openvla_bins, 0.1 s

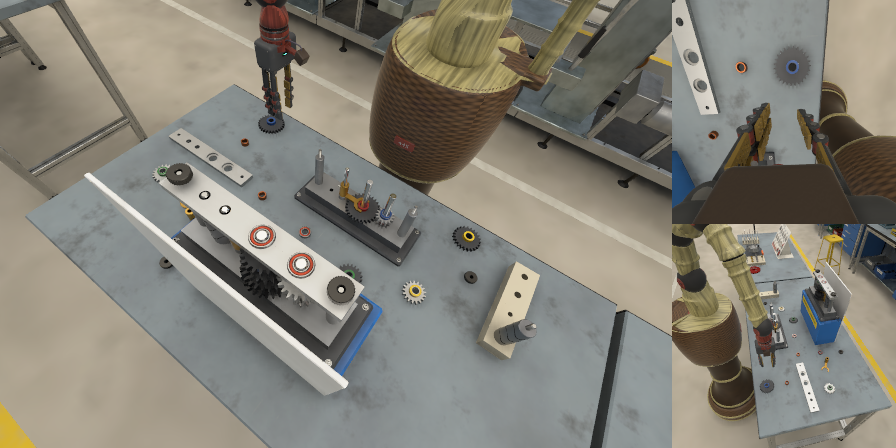R -149 -328 823, -7 52 85, 58 -67 46, 43. Base. Camera 675, 8 -51 -86

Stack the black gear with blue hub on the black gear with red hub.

117 122 141 128 128 128 84 128 128 128
